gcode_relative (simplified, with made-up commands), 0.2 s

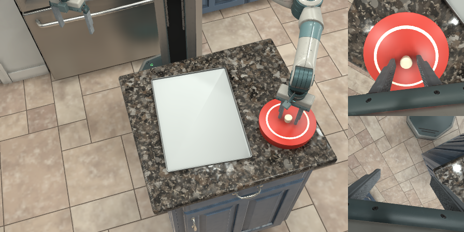R 469 -229 236, 0 0 -100, 0 100 0, 128. L 536 695 61, 0 0 -100, -17 -99 0, 54. Base. Camera 1483 633 1481, -49 -22 -84, -33 94 -6

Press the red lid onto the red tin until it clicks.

T2 G91 G1 X-0.7 Y0.1 Z4.1
